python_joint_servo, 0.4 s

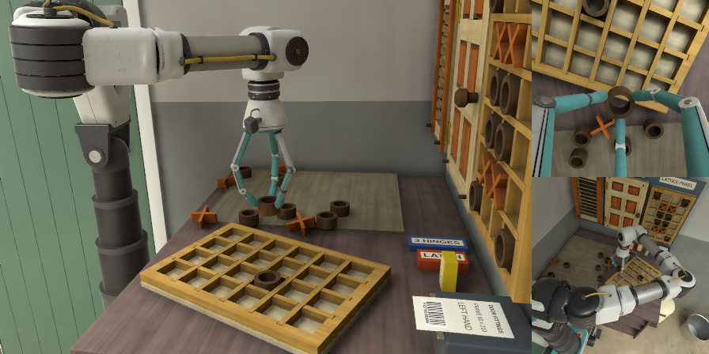R joints 83 62 -87 106 -94 87 82, 464 -260 116, 0 1 -100, -78 62 1, 40, tips 0 -28 199, 22 13 199, -22 13 199. Torso joints 441. Base. Camera 600 -1120 458, -15 93 -32, 99 14 -4
arm.servo_j([1.457, 1.084, -1.525, 1.845, -1.638, 1.526, 1.434])
arm.gripper.move(0.040)
arm.move_thumb(0.000, -0.028, 0.199)
arm.move_index(0.022, 0.013, 0.199)
arm.move_middle(-0.022, 0.013, 0.199)
torso.move(0.441)
base.move(0.000, 0.000, 0.000)

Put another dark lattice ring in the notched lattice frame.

arm.servo_j([1.432, 1.171, -1.528, 1.640, -1.635, 1.481, 1.137])
arm.gripper.move(0.026)
arm.move_thumb(0.000, -0.018, 0.197)
arm.move_index(0.010, 0.006, 0.196)
arm.move_middle(-0.011, 0.006, 0.196)
